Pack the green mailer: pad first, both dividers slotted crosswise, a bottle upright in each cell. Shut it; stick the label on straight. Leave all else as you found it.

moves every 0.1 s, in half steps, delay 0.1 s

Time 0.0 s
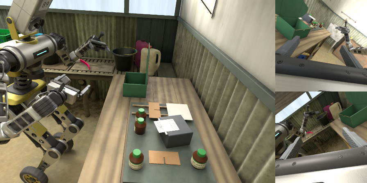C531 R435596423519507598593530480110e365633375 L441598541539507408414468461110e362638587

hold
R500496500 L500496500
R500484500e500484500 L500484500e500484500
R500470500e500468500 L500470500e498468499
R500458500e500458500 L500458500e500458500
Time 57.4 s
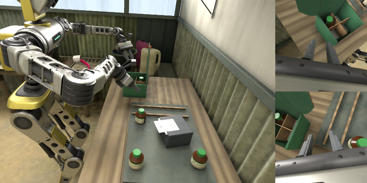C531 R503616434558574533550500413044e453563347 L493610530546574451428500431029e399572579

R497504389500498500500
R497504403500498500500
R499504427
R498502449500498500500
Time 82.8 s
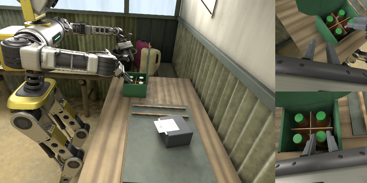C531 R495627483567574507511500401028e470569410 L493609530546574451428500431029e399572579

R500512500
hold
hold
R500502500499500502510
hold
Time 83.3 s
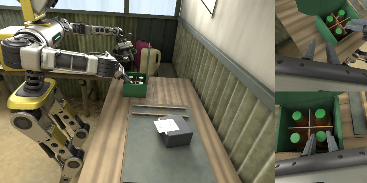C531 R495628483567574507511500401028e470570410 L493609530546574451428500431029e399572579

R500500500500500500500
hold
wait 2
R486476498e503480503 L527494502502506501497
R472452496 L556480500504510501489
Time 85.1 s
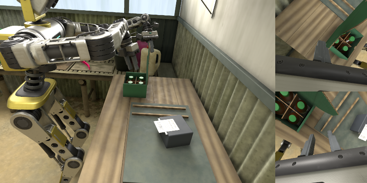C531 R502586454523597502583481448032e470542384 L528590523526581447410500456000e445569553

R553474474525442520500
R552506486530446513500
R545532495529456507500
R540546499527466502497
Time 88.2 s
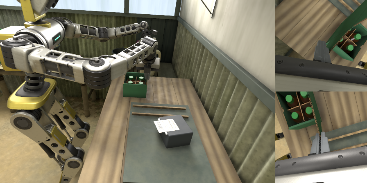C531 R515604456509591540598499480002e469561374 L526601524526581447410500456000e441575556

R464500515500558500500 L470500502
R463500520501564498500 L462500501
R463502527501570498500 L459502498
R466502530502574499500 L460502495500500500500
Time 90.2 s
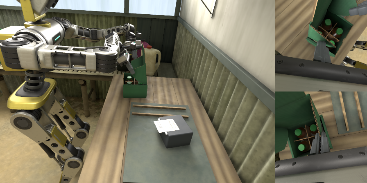C531 R499606474553585499497501400002e472560402 L502604511526581448411500455000e424580567

R494506498502496492500 L471504492500480500500
R492508498501494490500 L474506488500484500500
R493510496500494487500 L485508487
R490516497500498479500 L486514492
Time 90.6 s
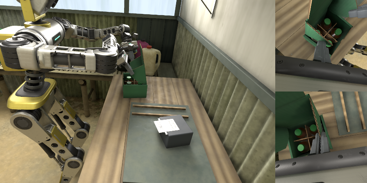C531 R497608473559580502501502400002e472561400 L497605509532581451416500446000e419580570

R488522499502500471500 L482520497
R486526498501498469500 L484524499
R488526499500498471500e499496518 L485524500
R488524497499496475500e500482523 L489522503
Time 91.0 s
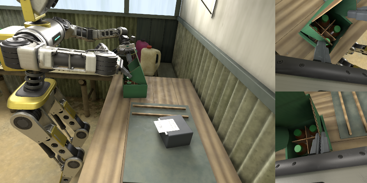C531 R495613473577564504503503400002e472562403 L493610508532581451416500446000e415581571

R491522495498494479500e499484518 L490520505
R495520496497494482500e499486518 L493516504
R497516497497496489500e499486516 L495512503
R499510498497498495500
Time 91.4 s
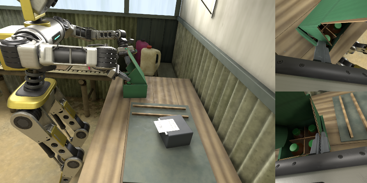C531 R493617472586551507507501400002e472559407 L492614509532581451416500446000e413581572

hold
L500500500
hold
L499498504
L491484516500498500500
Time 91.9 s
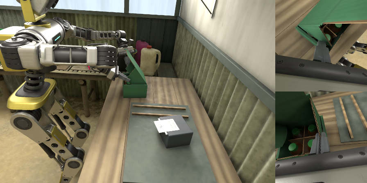C531 R493617472586551507507501400002e472559407 L491614510532581451416500446000e413581573

L483464530500496500500
L494434527500492500500
L511408514500488500500
L520396502500486500500
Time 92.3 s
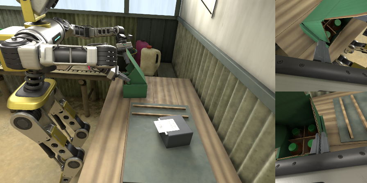C531 R493617472586551507507501400002e472559407 L490603514534581453419500442000e411576575

L523398494500486500500
L519420478500488500500
R500502500499500502500 L514448458500490500500
L509472440500490500500
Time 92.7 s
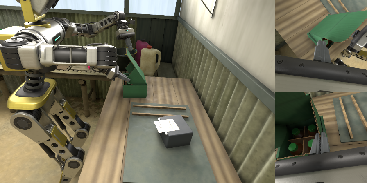C531 R493617472586551507507501400002e472559407 L494583511539581456425500434000e422573571

L506486431500492500500
L503494438500494500500
L503496453
L501498475498498499500
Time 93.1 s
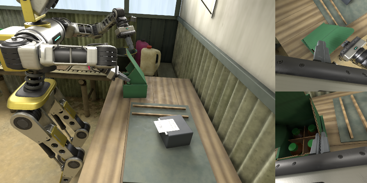C531 R493617472586551507508501400002e472559407 L495580497541581459429500430000e432573565

hold
hold
hold
L486510498
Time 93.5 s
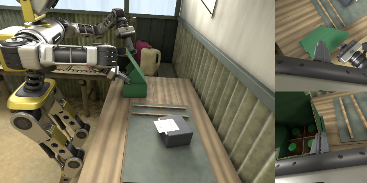C531 R493617472586551507507501400002e472559407 L495580496542581458429500429000e432573565

L472518496
L468522497497502497500
L470524497493504494500
L471530498492506493500
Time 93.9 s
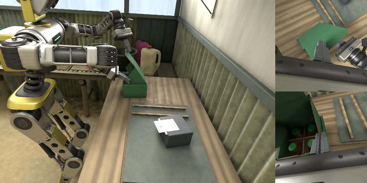C531 R493617472586551507508501400002e472559407 L489584495543579456428500430000e425575569

L473536498492508493500e447506524
L480542498492508491500
L485546500492508493500
L494544500492508493500
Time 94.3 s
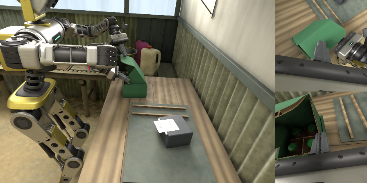C531 R493617472586551507508501400002e471559407 L485591494546573449425500434000e414577573

L499540502492506493500
L506536502493506494500
L508532502493506496500
L512528501493504496500
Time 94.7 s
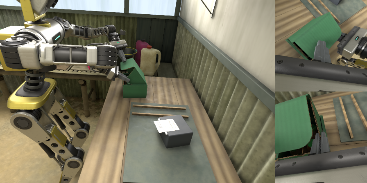C531 R493617472586551507508501400002e471559407 L485599495547567442422501438000e408579575

L512524503495504496500
hold
L504506501
L502504501
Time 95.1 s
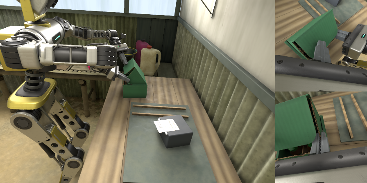C531 R493617472586551507508501400002e472559407 L487602495547564439420501439000e407580574

hold
R500502500498500499512
hold
hold
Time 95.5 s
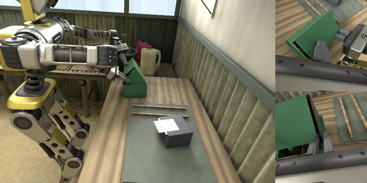C531 R493617472586551507508500400014e471559408 L487602495547564439420500439000e407580574

hold
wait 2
R480486498e499476512
R459472498e495448524 Le499496502
R451462498499496502500e492434527
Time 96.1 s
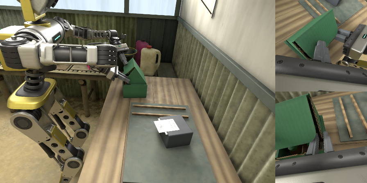C531 R490615471586551507508500400014e471554410 L487602495547564439420500439000e407579575

R457456496498492508493e494434505
R484438497493480517500e497428460
R512426501489468524490
R533432510487460530500
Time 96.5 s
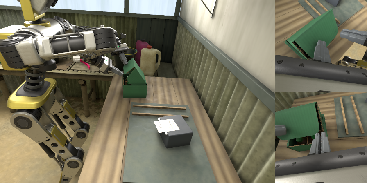C531 R484604471580559514519498402000e470538403 L487603495547564439420500439000e407580575

R545442517487458530500
R554456522488460528500
R560470524490464526500
R551484523492470521500
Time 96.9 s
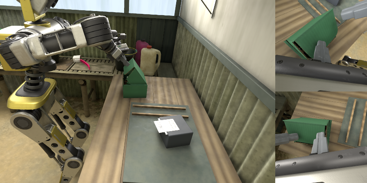C531 R496591475555578530551497414000e468532389 L487603495547564439420500439000e407580575

R539498522494476515500
R529514521495484509500
R523526521498488508500
R519530520498492506500
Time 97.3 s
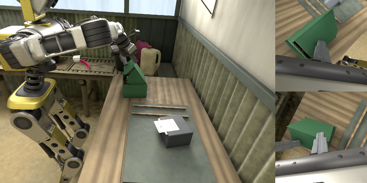C531 R502593480544583533561499421000e470536391 L487603495547564439420500439000e407580575

R516528517497494503500
R508518509
R501506502
hold
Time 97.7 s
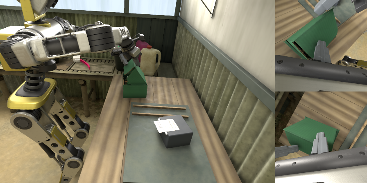C531 R505597482541585534564500423000e471539394 L487603495547564439420500439000e407580575

hold
R494504500502498501500e499494498 L501508498
R487510500502496499500 L499516498500498500500
R484512497 L497524497
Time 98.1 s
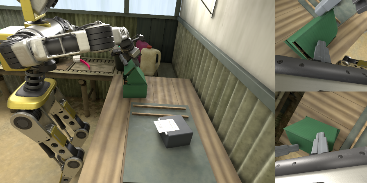C531 R504598483541584535565500424000e470538393 L487604495547564439421501439000e407580575

R482514497502498499500 L494530498
R484514497503498497500 L494534498
R484516499503498497500 L494534498
R484518499 L494532498
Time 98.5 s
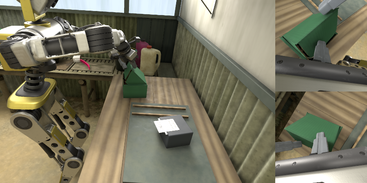C531 R500601482542583538567500425000e471539392 L486610495547564439421500439000e405581575

R484518497503498497500 L492530500
R484518497 L494526498
R486518498502498499500 L494522498
R488518499503498497500 L496514499
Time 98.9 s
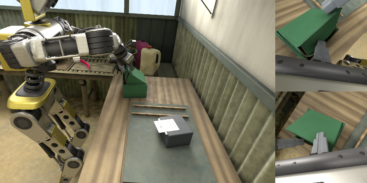C531 R496605482543581540568500426000e471541390 L484616494547564439421500439000e403582575

R490518499 L496510499
R490516499501498498500 L496506499
R492516500 L498502499500500500500
R494512498500498500500
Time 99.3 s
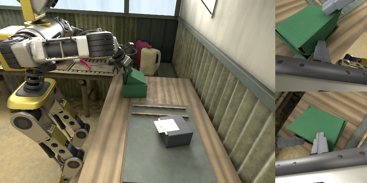C531 R494608482545579542568500427000e471543390 L482618494546565439421500439000e402583575

hold
L504496501
hold
L501494502
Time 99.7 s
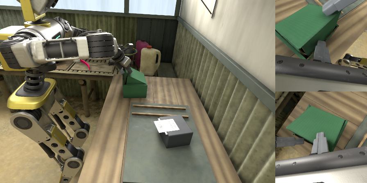C531 R494608481545579542569500427000e471544390 L482618494546565439421500439000e402583575

R496506501 L487480515
R496508501 L476468531
R494510500502500501500 L476468545502496501500
R494512500502500499500 L489474557503490503500
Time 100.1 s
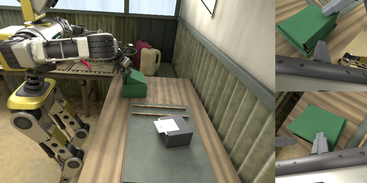C531 R494610481545579542569500427000e471545389 L478613500547565441422500438000e396574579

R492516500502498499500 L509484567507486506500
R492518500501498498500 L526492576508482509500
R494520500501498498500 L531494578508482509500
R494520500503498497500e501508496 L529496573508482509500
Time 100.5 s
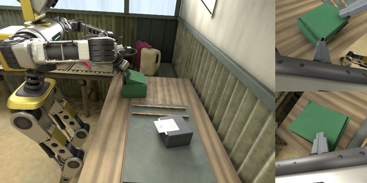C531 R492614481546577544570500428000e472547389 L483610518551571452431500427000e393566580

R494522500505498497500 L522498559507484506500
R494522498502498499500 L517498542505488504500
R496522499501498498500 L508498523503494503500
R498520499502498499500
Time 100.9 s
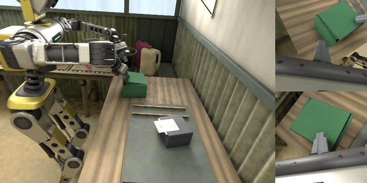C531 R491618481546576546571500429000e472551389 L486610526552574458437500423000e393565581

R500518500502498499500
R501516498
R501512498501500498500 L500502500
R502508499
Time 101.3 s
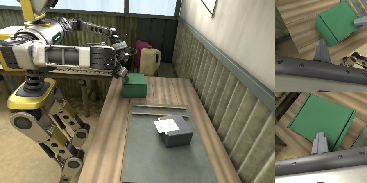C531 R491621481547574548571500430000e472554388 L486610526552574458437500423000e393565581

R502506501
hold
hold
R500500500
R500496500
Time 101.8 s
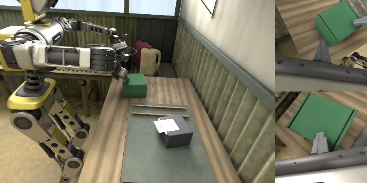C531 R491622481547574548571500430000e472555388 L486610526552574458437500423000e393565580

R499478498499500502500
R497464495496502505500
R493474481487508517500e498452501
R486494463478514531510e496452507
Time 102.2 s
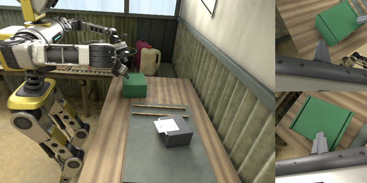C531 R490617479543579543569501428000e472548388 L486610526552574458437500423000e393565580

R481506442474520547508e495468494
R479510429476522560500
R481508422489520568503
R485504414504518570505
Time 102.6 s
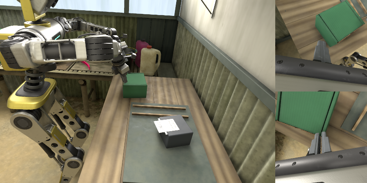C531 R486618462505596526551520417011e470546382 L486610526552574458437500423000e393565580

R493500410520516566500
R502498409534516560503
R512496410547520551500
R521496408554524543503
